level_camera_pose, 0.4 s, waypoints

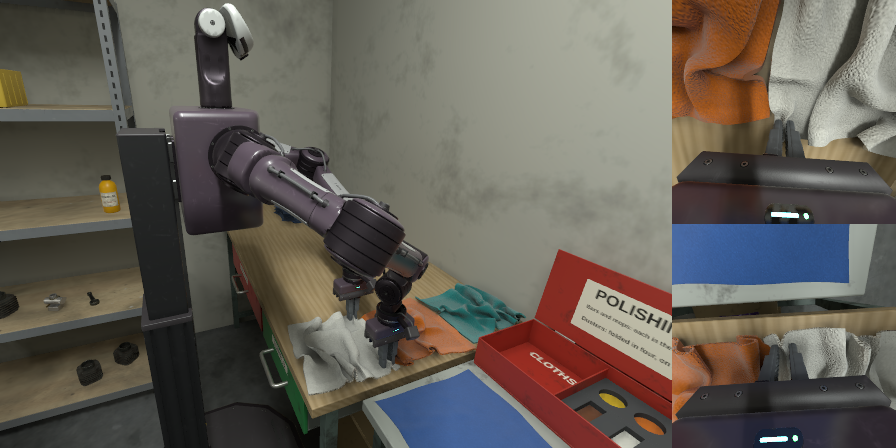R 143 604 690, 1 100 1, -90 1 -45, 14. L 65 605 877, 0 100 0, -89 0 -45, 4. Base. Camera 1441, 1 34 94, 100 -3 0
R536651422501600501410501455014 L516651469500600500411500455004 B500500500

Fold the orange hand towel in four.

R535652422500600500411500455008 L516651469500600500410500456002
